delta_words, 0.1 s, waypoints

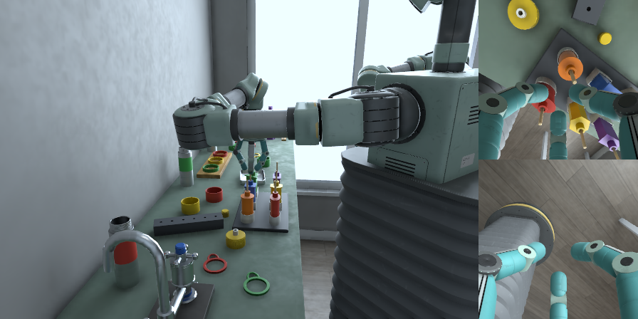R 465 336 1212, 0 100 -1, 99 0 17, 31, tips 0 -24 147, 20 12 146, -20 12 146. L 31 340 966, -3 100 0, -84 -2 54, 26, tips 0 21 146, 18 -10 146, -18 -10 146. Base. Camera 546, -1 31 95, 100 2 0

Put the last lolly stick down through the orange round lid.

R right 0 close 1i500500499m500500500 L right 13 up 21 near 18 tipaway 0 open 27t500515500i513492500m487492500 B500500500
